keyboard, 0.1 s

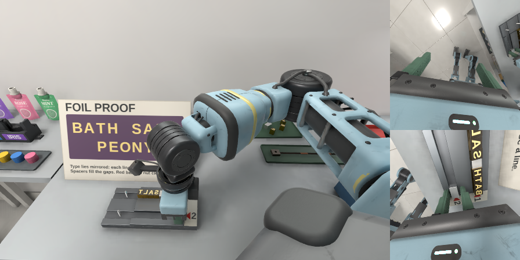R -38 415 218, -1 100 -1, 3 1 100, 26. L -317 146 -35, 0 100 -1, 76 0 65, 110. Base. Head -40 38. Camera 1252, 0 61 79, 100 0 0

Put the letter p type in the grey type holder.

R> r2
